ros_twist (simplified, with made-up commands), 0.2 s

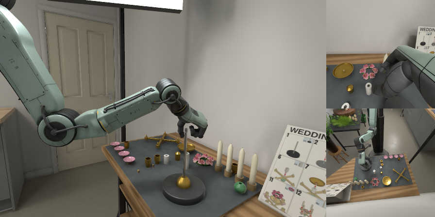R 694 -128 1043, 20 43 -88, 90 -43 -1, 24, tips 20 26 149, 20 84 150, 8 53 89, -13 48 79. Base. Camera 211 -643 1277, 55 82 -18, 83 -55 3

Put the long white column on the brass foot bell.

twist: {linear: {x: 0.052, y: 0.078, z: -0.159}, angular: {x: 0.00, y: 0.00, z: 0.00}}
gripper: {position: 0.026}
thumb: {thumb_x: -0.003, thumb_y: -0.007, thumb_z: -0.003}
index: {index_x: -0.001, index_y: 0.014, index_z: -0.002}
middle: {middle_x: 0.000, middle_y: 0.000, middle_z: 0.000}
ring: {ring_x: 0.000, ring_y: 0.000, ring_z: 0.000}
cmd_vel: {linear: {x: 0.000, y: 0.000}, angular: {z: 0.00}}
